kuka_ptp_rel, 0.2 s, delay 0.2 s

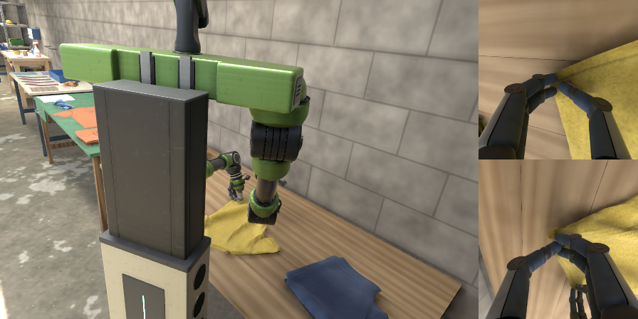R joints -17 23 75 -27 -57 -146, 690 -100 83, 15 -7 -99, -97 20 -16, 0, tips 0 -4 141, 12 5 144, -12 4 144. L joints -10 36 49 26 -85 62, 695 90 24, 31 14 -94, -49 -83 -28, 1, tips 0 9 143, 12 -9 145, -12 -9 145. Torso joints 666. Base. Camera -633 -384 850, 87 31 -39, 36 -93 7

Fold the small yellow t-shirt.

R: PTP_REL {A1 -0.09, A2 0.32, A3 -0.71, A4 -0.44, A5 0.11, A6 0.08}
L: PTP_REL {A1 0.19, A2 0.29, A3 0.17, A4 0.30, A5 -0.88, A6 0.19}
L: GRIP(30.9)
L: SET_thumb({thumb_x 0.0, thumb_y 7.9, thumb_z 0.5})
L: SET_index({index_x 0.0, index_y -8.6, index_z 0.9})
L: SET_middle({middle_x 0.0, middle_y -7.7, middle_z 0.7})
